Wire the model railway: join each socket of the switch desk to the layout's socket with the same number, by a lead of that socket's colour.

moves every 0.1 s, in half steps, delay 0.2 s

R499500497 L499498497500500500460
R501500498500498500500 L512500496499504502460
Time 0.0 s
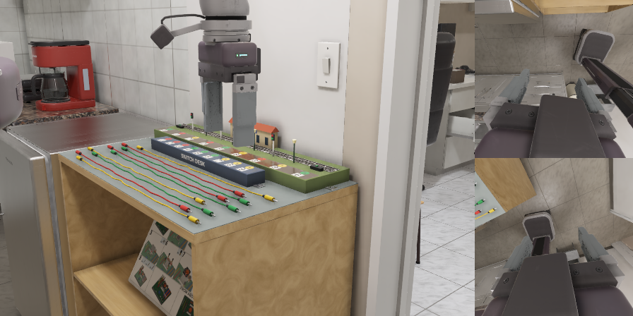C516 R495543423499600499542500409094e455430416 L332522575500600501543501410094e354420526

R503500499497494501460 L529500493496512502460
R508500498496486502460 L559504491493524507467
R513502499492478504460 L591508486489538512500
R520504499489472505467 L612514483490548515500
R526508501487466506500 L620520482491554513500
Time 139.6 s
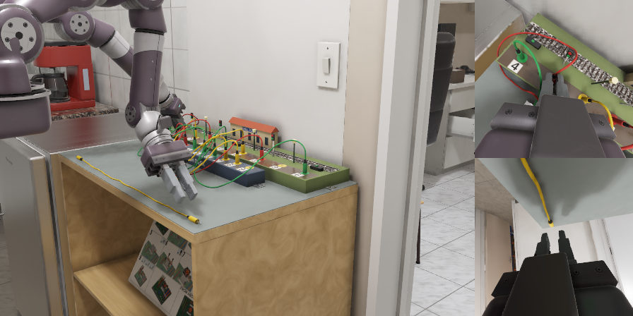C516 R473592496546567442578500562021e448485533 L454589662531574560589500454009e392504595

hold
hold
hold
L495514497496500502500
L495508497499500502500
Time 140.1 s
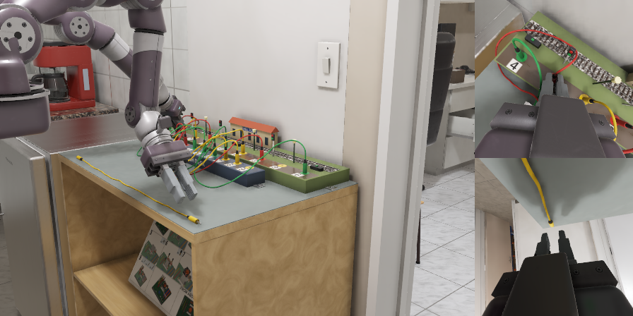C516 R473592496546567442578500562021e448485533 L454590662531574560589499455009e392505595

L497502498
L497496498499500502512
hold
hold
L499496497
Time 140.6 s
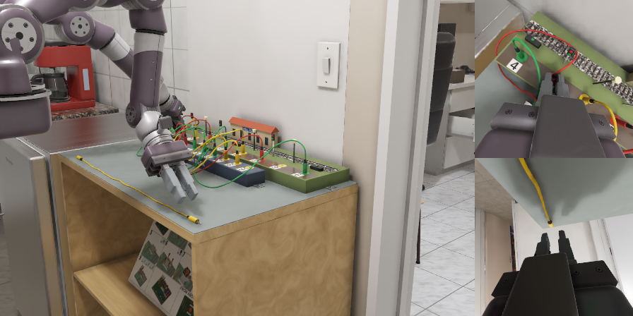C516 R473592497546567442578500562021e448485533 L454590662530574560589500455021e391504594

L498494496
L493482488
L484464477499502502500
L467442459501506510500
L451428441501512520500
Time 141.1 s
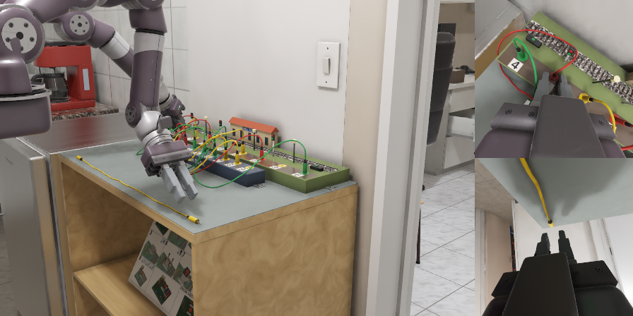C516 R473592497546567442578500562021e448485533 L453587661530574560589500454021e390500593

L437432432503524538500
L427442430504534555500
L424458430504540563500
L423468432500542565500
L422478434498542564500
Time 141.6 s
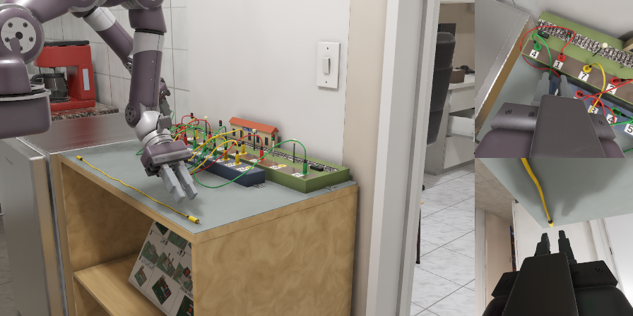C516 R473592496546567442578500562021e448485533 L438571645519580557574527438021e385476584

L421484435497544563500
L421492438497546563500
L424498440495546562500
L425506443492546562500
L426512446492548562500
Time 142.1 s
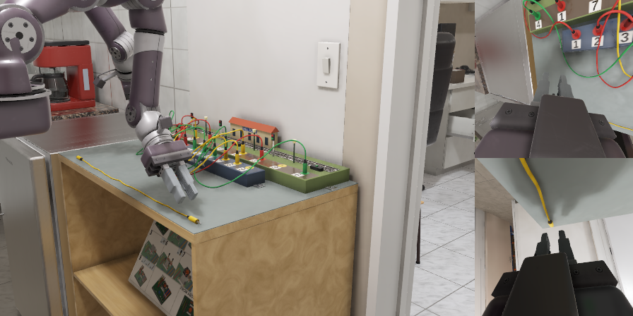C516 R473592496546567442578500562021e448485533 L419567628495584554520554418021e383464577

L429518448491550564500
L434524451490550563500
Re498500499 L441530458487546563500e544522488
Re497500498 L445536463487544563500e553536489
L451542470486540560500
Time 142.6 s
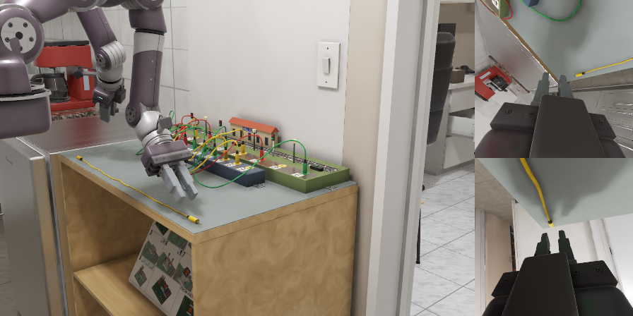C516 R473592496546567442578500562021e448485533 L401572615474579555455540421021e389465572

L454550475488534554500
L461556483491524539500
L466560489492514526500
L476550496
L486536500
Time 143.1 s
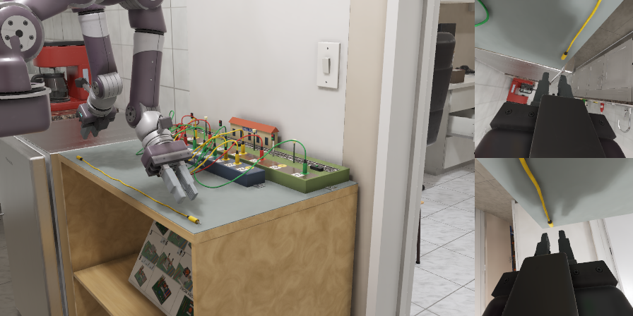C516 R473592496546567442578500562021e448485533 L390585609456568559422503437021e400481571

L493518500500500500500
hold
hold
L498498499
R499500497500502500500 L497500501
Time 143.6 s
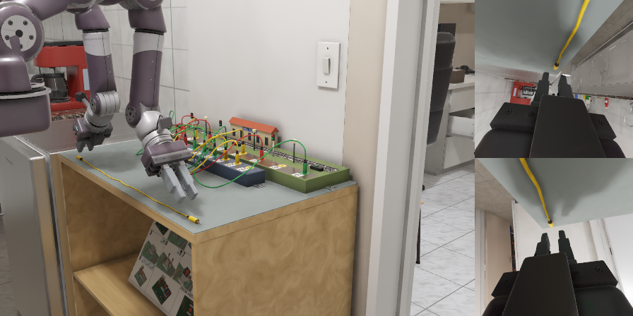C516 R473592496546567442578500562021e448485533 L387592609454567558421500438021e402486571

R503506492500506500500 L493506507
R509514487500510500500 L487514513
R515524481500516500500 L482524519
R516530477500518500500 L480530523
R512528482501512498500 L483528518
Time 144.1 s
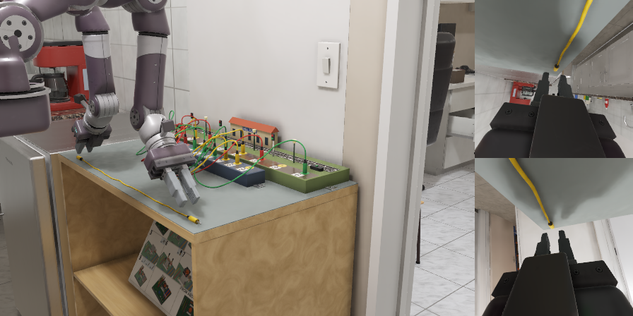C516 R475595494542567438583501556021e451488531 L385595611454567558421500438021e401489574

R505522489 L489520509
R501512496 L493514503
R498506496 L497508501
R498502499
hold
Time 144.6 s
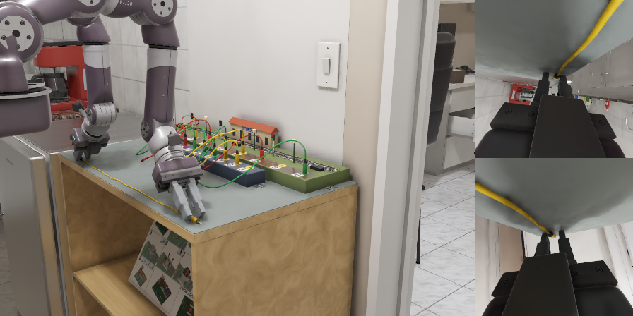C516 R477600491539567436585500552021e454493529 L383600614454567558421500438021e401493577

hold
R498502499502500501479 L497502501500500500479
hold
hold
hold
R502494501 L498492496
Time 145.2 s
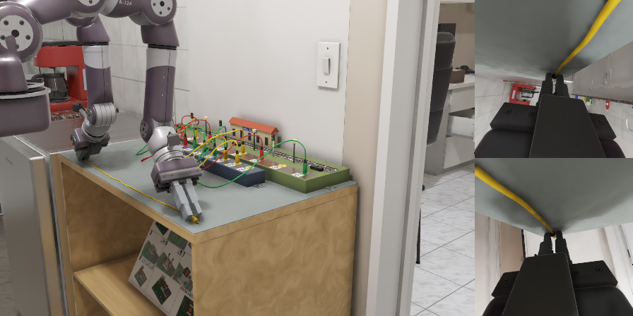C516 R477601491538567436586500552010e454493529 L383600614454567559421501438010e401494577

R503480502501500498500 L504476491498498499500
R505456503506506494500 L521448483501496491500
R508430506512512489500 L540420472504492479500
R512418511521520483500 L562408462507488464500
R517420514528528476500 L579410457508486452500
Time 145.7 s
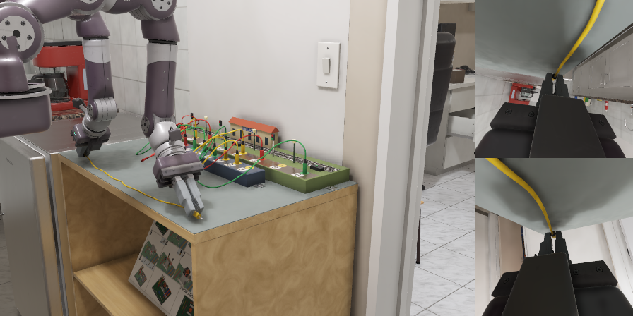C516 R478595492538568438587496550010e453484527 L386593612456569558422504437010e399483573

R523426520533534472500 L597418452506486444500
R528432526534536470500 L608430449502488443500
R533438529536536471500 L616440448498488446500
R538440533539536471500 L624448448493488445500
R542444538540536472500 L629456447491486446500
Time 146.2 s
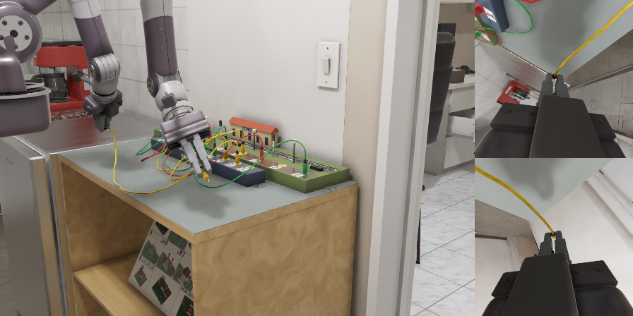C516 R484575497540575447592465519010e448463519 L410572599484580558440538430010e390462561

R546446543540536472500 L626466447488486449500
R552448549543538471500 L626472447486484452500
R558450553546538471500 L627478450482484455500
R559454556548538472500 L628486448479482455500
R561458557548538472500 L632492446478480454500
